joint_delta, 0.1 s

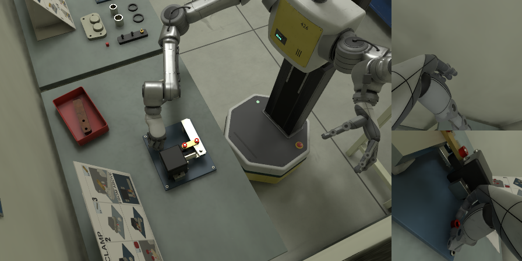R joints 65 35 -68 81 69 -43 -27, 771 -40 18, 35 -7 -93, 19 98 0, 10, tips 17 32 122, 18 70 124, 7 47 80, -11 43 71. L joints 91 122 -56 136 -112 90 -23, 447 479 442, 89 2 -45, 10 -98 15, 104, tips 9 10 133, 25 -112 135, 6 -113 135, -11 -113 131. Torso joints 717. Base. Camera 1030 559 1282, -30 -38 -87, -81 59 3

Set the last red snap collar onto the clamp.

R500500499499500500499493t501505500i500496500m500500500r500501500 L500499500500500501500500
